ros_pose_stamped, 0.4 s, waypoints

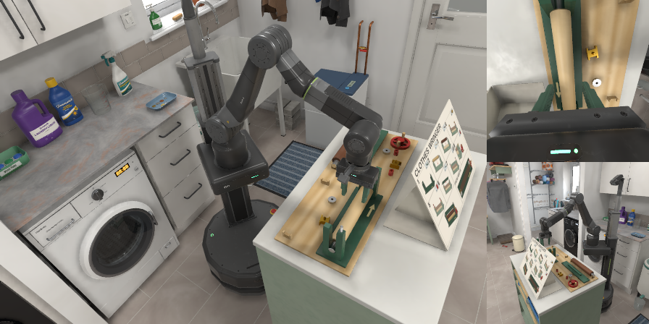R 560 271 148, 0 0 -100, -82 -57 0, 54. Base. Camera 1128 -175 937, -74 15 -66, 33 93 -15
pose: {position: {x: 0.5596, y: 0.2708, z: 0.1480}, orientation: {x: 0.885, y: -0.466, z: 0.001, w: 0.002}}
gripper: {position: 0.0535}
base: {forward: 0.0000, left: 0.0000, turn_left: 0.000}

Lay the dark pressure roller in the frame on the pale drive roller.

pose: {position: {x: 0.4979, y: 0.3092, z: 0.2113}, orientation: {x: 0.885, y: -0.465, z: 0.001, w: 0.002}}
